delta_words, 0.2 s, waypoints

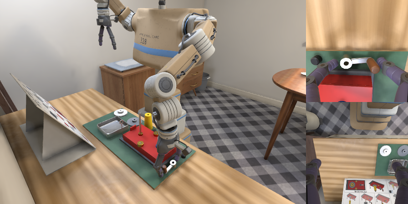R -251 184 1021, 0 100 0, 68 0 -73, 126, tips 0 -74 146, 0 74 147. L 56 494 458, 7 100 6, -70 10 -71, 70, tips 0 44 146, 0 -42 147. Base. Camera 522, 0 47 88, 100 0 0

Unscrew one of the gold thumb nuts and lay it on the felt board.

R right 0i500500500 L right 0 open 2t500501500i500498500 B500500500
